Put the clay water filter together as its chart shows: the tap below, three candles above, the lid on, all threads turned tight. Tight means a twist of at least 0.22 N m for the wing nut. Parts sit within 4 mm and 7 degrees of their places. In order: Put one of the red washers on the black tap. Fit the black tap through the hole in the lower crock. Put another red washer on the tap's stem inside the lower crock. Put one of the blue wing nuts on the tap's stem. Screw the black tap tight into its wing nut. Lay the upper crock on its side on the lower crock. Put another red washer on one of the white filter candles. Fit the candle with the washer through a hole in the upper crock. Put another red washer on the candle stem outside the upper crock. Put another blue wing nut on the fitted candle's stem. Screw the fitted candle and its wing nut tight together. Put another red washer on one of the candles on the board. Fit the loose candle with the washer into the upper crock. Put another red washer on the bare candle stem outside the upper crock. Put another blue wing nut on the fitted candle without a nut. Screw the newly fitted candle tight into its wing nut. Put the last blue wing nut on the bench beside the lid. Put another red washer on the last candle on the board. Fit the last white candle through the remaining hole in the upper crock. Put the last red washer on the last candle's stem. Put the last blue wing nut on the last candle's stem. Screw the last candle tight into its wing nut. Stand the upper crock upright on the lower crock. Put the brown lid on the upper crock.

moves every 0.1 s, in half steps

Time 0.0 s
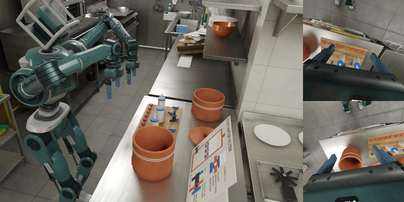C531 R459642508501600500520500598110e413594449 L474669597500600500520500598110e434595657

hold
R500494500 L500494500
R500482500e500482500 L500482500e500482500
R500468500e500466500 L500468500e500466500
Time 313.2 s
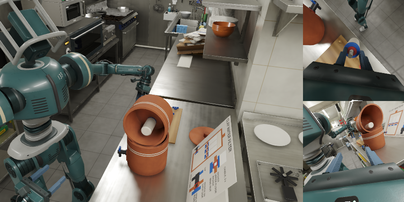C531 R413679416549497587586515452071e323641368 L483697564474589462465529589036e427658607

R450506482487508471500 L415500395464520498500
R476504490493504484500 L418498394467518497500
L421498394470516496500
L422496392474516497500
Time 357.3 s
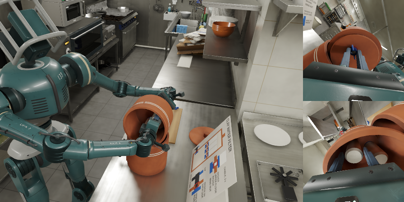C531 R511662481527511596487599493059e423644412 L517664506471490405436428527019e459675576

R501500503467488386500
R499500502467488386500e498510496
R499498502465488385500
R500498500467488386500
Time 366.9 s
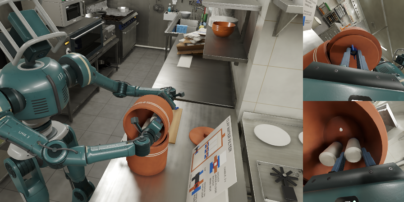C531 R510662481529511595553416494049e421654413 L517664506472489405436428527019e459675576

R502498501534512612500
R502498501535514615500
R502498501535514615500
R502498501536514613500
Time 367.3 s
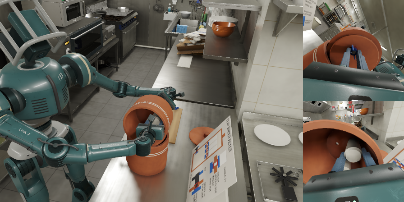C531 R510662481527512596596498473049e422650413 L517664506472489405436428527019e459675576

R503498499534514612500 L499500502
R504498500533514614500
R504498500535516615500e503484495
R504500500533516614500
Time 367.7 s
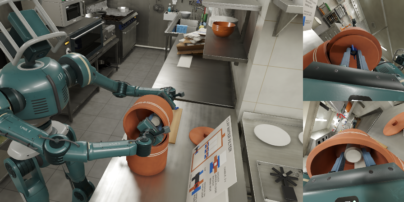C531 R510662481526511596561576475049e423647413 L517664506472489405436428527019e459675576

R504500500533516614500
R504502500533516614500
R504502500533516614500 L499500502
R504502500532516616500
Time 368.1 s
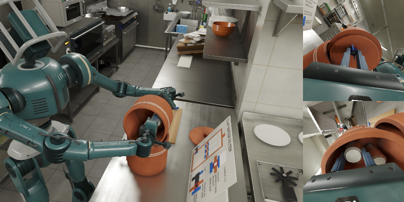C531 R510661481526509596480598496049e423645412 L517664506472490405436428527019e459675576

R504502500532514616500 L499500502
R504502500531514613500e502480497
R503504499531514613500
R503504499532514616500
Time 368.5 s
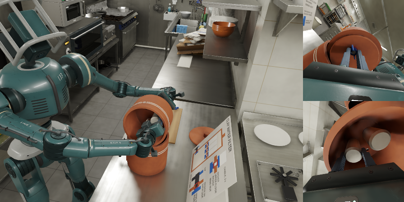C531 R510661481527509596415549519049e424641412 L517664505472490405436427526019e459676576

R503504499532514616500
R502504501532514616500
R502504501530514615500
R502502501531514613500
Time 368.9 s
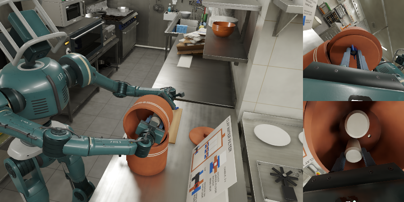C531 R510661481528509596412464529049e424638411 L517664505472490405437427527019e459676576

R502502501532514616500
R502502501532512616500e503474506
R500502500532512616500
R500502500532514616500 L499498502
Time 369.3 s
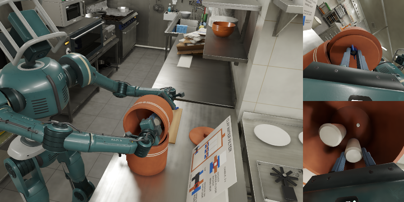C531 R511661481528510595474405518049e425634412 L517664505472489405437427527019e459676576

R500502500530512603500
R500502500518508561500
R500500500506504522500
hold
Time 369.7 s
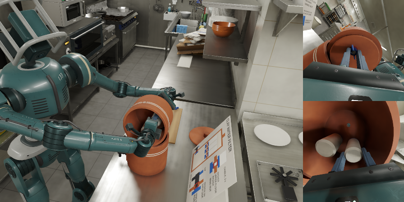C531 R510662481529510595511401507049e425632412 L517664505472489405437427527019e459676576

hold
R500500500499500502510
hold
hold
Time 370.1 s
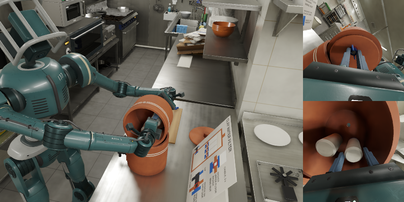C531 R511662481529511595512401507059e425632413 L517664505472489405437427527019e459676576

hold
R500500500499500490500
R500500500488496453500
R500500500476492419500
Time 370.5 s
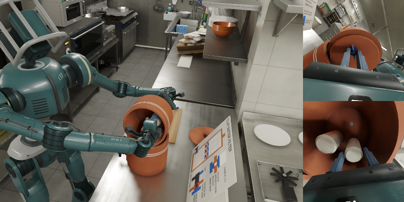C531 R511662481529510595489402514059e425633412 L517664505472490405437427527019e459676576

R499500502470490401500
R499500502470488397500
R499500502470488397500
R499500502471490407500e500506500
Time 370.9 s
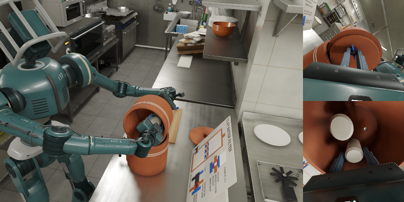C531 R511662481528509595425440528059e425637412 L517664505472490405437427527019e459676576

R500498500482494443500
R500498500495498481460
R500500500499500497460
R500500500500500500460
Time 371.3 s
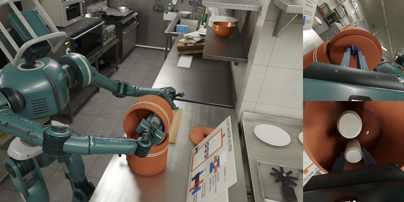C531 R510661481528509596416455529049e425637412 L517664505472489405437427527019e459676576

R501502498500502500490
R501502498500502507490
R501502498508504530490
R501502498515506553500
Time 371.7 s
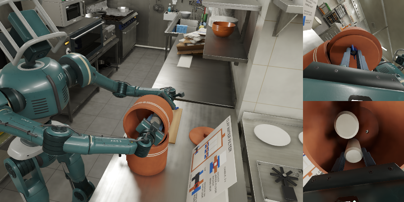C531 R510661481528509596423443528049e425637412 L517664505472490405437427527019e459676576

R501502498518508564500
R501502498516508560500 L499498502498500492500
R501502498510506538500 L499498502488498465500
L499500502481494438500
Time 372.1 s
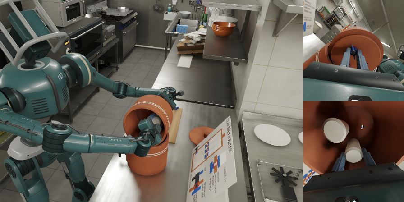C531 R510661481529510595446419524049e425635412 L517664505472489405425440529019e459676575

L499500502475492423500
L499500502475492420500
L499500502476492419500
L497498501475492420500
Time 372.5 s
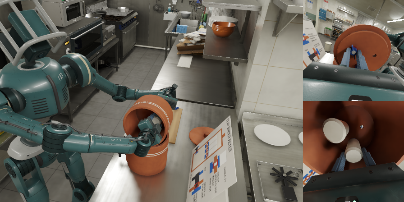C531 R510661481529510595447419525049e425635412 L517664505472490404404496528019e459680571

L497498501475494420500
L497498501476494419500
L497498501476494419500
L497498501477494424500
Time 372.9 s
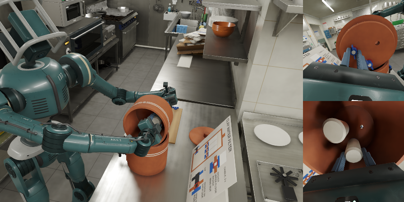C531 R510661481529510595447419525049e425635411 L517664505473490404417552518019e459682567

L497498501482496443500
R501504498502500504500 L497498501487498462500
L497500501491500472500
L497500501494500475500
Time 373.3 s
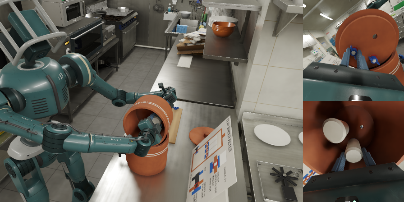C531 R510661481529510595447419525049e425635412 L517663506472489405433573511020e459684565

L498502499495500481500
L498502499496500486500
L500502500497500489500
L500502500497500489500
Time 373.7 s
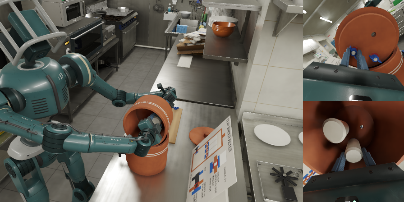C531 R510661481529510595447419525049e425635412 L517664506472489405438578509021e459684564

L498502499497500489500
L498500499497500489500
L498500499495498481500
R500500500500500500500 L500500500500500500500
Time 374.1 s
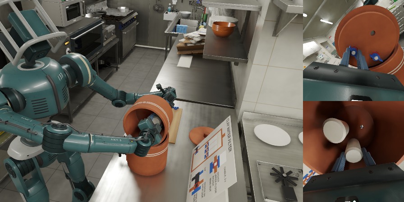C531 R510661481529510595447419525049e425635412 L517664506472489404443582507021e459684564

hold
hold
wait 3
L500500500497500494500
L500500500495500488500
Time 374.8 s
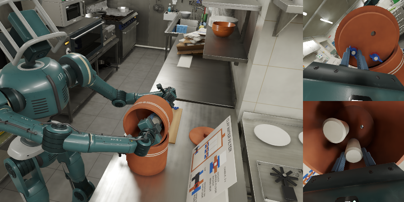C531 R510661481529511595447419525049e425634411 L517664506472489405441580508021e459684564

L500500500496500486500
hold
L500500500497500489500
L500500500497500489500
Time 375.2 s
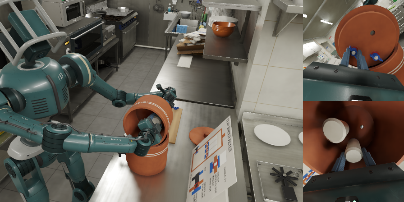C531 R510661481529511595446420525049e425635411 L517664506472489405443582507021e459684563

L500500500497500489500
L500500500497500489500
hold
R501502498502500504511 L500500500499500497513
hold
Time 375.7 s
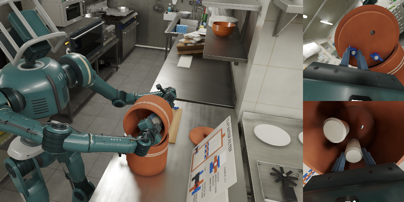C531 R510661481529511595446420525049e425635412 L517664506472489405444582507024e459684563

hold
R499498502
hold
hold
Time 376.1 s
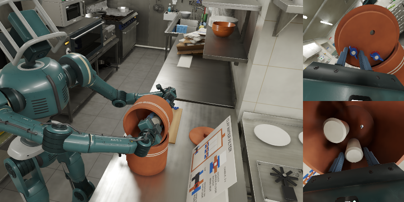C531 R511661481529510595447419525060e425635412 L517664506472489405445583507034e459684563

hold
R493498480 L507502523
R485496454 L514506548500498500504
R473496431 L518510561501492505500
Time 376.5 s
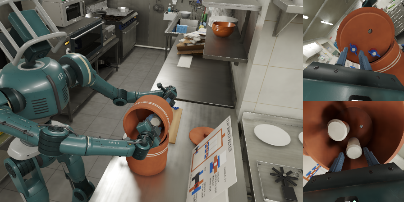C531 R508661475529510595447419525060e423634408 L519664512473489404445583506038e460682565

R462496422 L520518569505482515500
R451494418 L521526587507468527500
R438492415 L525532605509454540500
R421486412 L525528616513448545500
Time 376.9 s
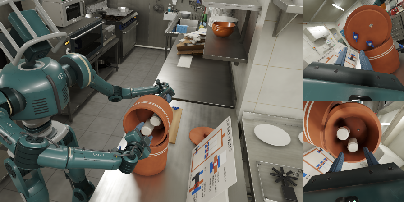C531 R497659457529510595447419525060e413631391 L524670532502492400427568493038e451683576

R410482413e418466415 L524516621513446545500e426498563
R409482414e414466424 L526498622513442545500e431490559
R416484421 L529484617512442547500
R434486438 L534470596510444546500
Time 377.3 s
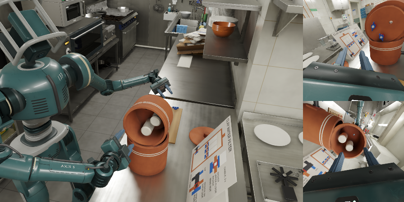C531 R478656439529510595447419525060e395624374 L530669558542509410416542465038e436680589

R453492458 L537464568508450542500
R477496480 L535468532505460535500
R495498493 L528480507501472526500
L515492497501486514500
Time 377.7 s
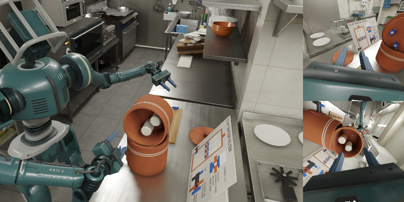C531 R474655435529510595447419525060e389623371 L536663564561523424421525444038e432673597

L505498499500494504500
hold
hold
B501500500
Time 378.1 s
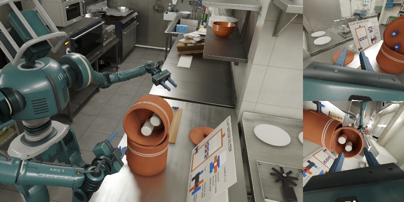C531 R474655435529510595447419525060e389623371 L536663564561523425421524443038e432672598

B508496500
B518491500
B525489501
R501504494 B521491501
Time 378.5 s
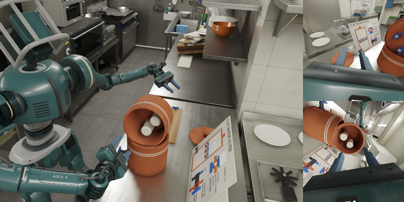C531 R479655428528510595447419524060e393623365 L541663557562523425421524443038e435672592

hold
hold
hold
hold
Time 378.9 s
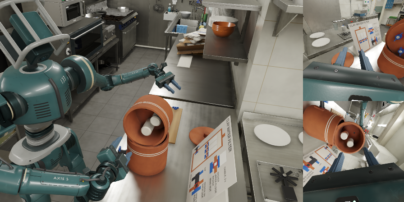C531 R479655428528510595447419525060e395623363 L541663557562523425421524443038e437672590

hold
hold
hold
hold
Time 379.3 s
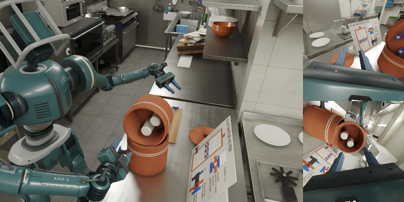C531 R479655428528510595447419524060e395623363 L541663557562523425421524443038e437672590

hold
L503516518503494511500
L506536538506486522500
L508554558507478532500
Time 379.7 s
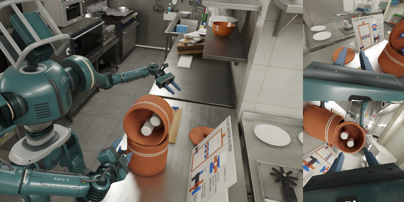C531 R479655428528510595447419524060e395623363 L542668562564532430423517438038e436671591

L510568573509472540500
L512580586511464544500
L513584593512458547500
L511586597513454545500
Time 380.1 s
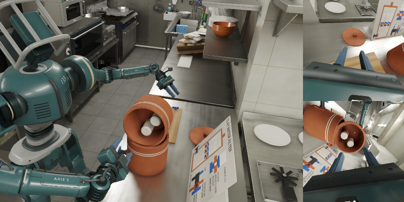C531 R479655428528510595447419524060e395623363 L545685581565558451440499420038e435663596

L510586598514452543500
L510584598513450540500
L508580597516448537500
L508574590515450530500
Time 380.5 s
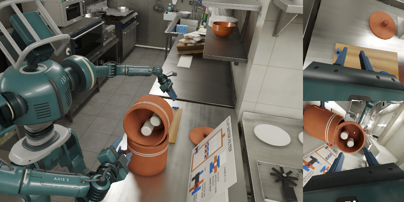C531 R479655428528510595447419524060e395623363 L547703601558579480474495404038e441654598

L506566580514456524500
L505548563510466518500
L503532546509474512500
L500516523506486506500
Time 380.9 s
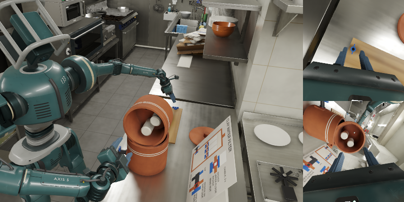C531 R479655428528510595447419524060e395623363 L548713612551586497496499400038e449649597

hold
hold
hold
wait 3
L506518497500506500500
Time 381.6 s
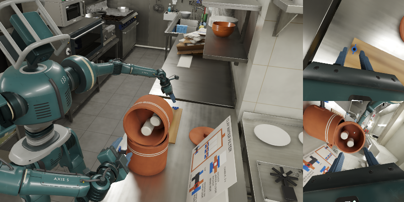C531 R479655428528510595447419524060e395623363 L548713613550586499498500400038e449648597

L510536494500510500500
L516546493500512500500
L516550493500512500500
L513544494500508500500
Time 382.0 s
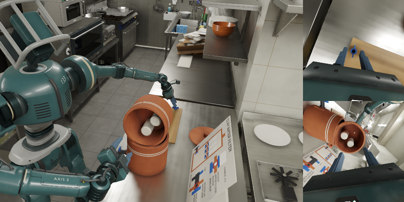C531 R479655428528510595447419524060e395623363 L551723612550587495489500401038e455654592

L508534498
L504518500
hold
hold
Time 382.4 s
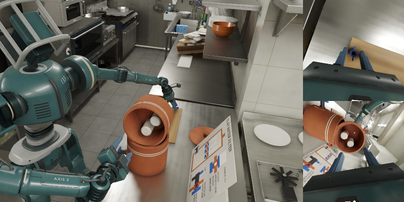C531 R479655428528510595447419524060e395623363 L552727611550587494488500401038e458657588

L500500500500500500462
hold
hold
hold
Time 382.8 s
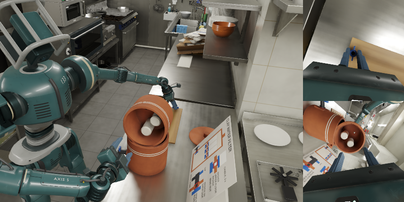C531 R479655428528510595447419524060e395623363 L552727611550587494488500401022e458657588

hold
hold
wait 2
L501480498
L501460491
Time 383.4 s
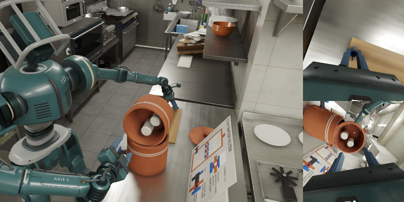C531 R479655428528510595447419524060e395623363 L552726611550587494488500401021e457656589

L500450468497502505500
L499454442497504510500
L500458409495504513500e499462513
L498464388495506513500e505468507
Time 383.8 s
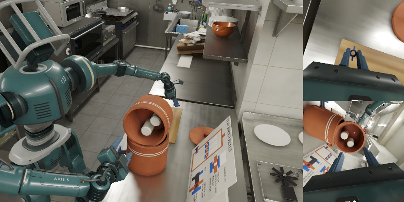C531 R479655428528510595447419524060e395623363 L552716599544589491486497401021e456648594

L499470379497506512500e514472499
L501476375498506511500e521482492
L504482375499504509500e524508482
L505490376501504505500
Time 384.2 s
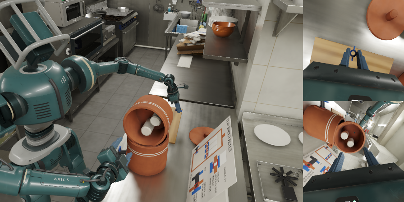C531 R479655428528510595447419524060e395623363 L552710572536592489482495402021e459645592

L506500374502504501500
L509506373502504497500
L511512374502502492500
L513518375502500489500
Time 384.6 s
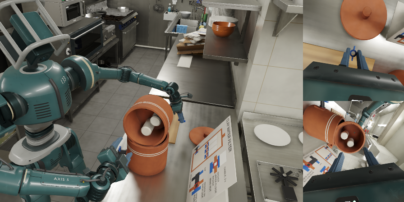C531 R479655428528510595447419524060e395623363 L554711545538592490480497402021e465656583

L513526378502498485500
L512532389500498484500
L508544419499498486500
L504554454499500490500
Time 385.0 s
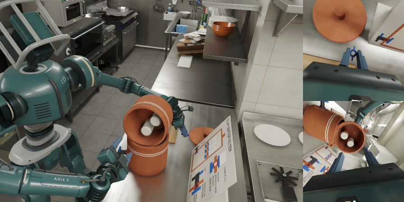C531 R479655428528510595447419524060e395623363 L556718522547588491481500402021e469667572

L501556482
L500552496
L500530500
hold
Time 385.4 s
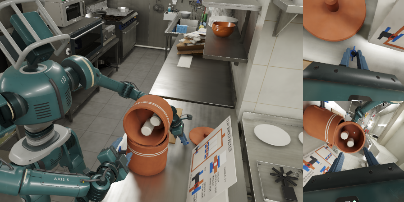C531 R479655428528510595447419524060e395623363 L556727519549587490481500402021e468672568

L499500502
hold
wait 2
L500502500
L500506500
